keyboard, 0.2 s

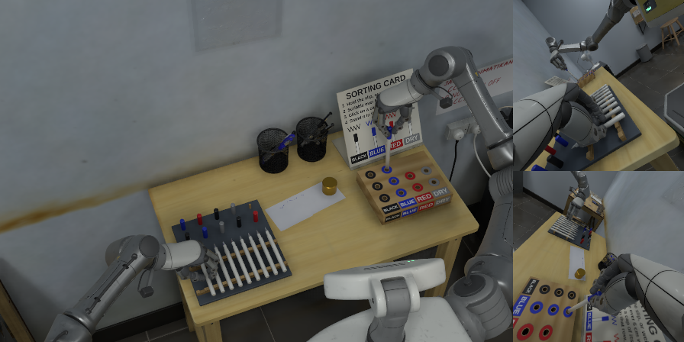R 293 1410 1281, 0 100 0, -100 0 -1, 1, tips 17 41 134, 26 59 135, 6 58 136, -11 47 60. L -176 1564 956, 29 95 11, -89 31 -34, 6, tips 17 -41 133, 25 -63 134, 7 -64 134, -11 -43 70. Base. Camera 1602, -3 77 63, 100 3 0

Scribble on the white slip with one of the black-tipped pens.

R> f4 x1 thumb 0 0 1 L> f8 z3 thumb 0 2 1 index 0 -1 0 ring 0 1 0
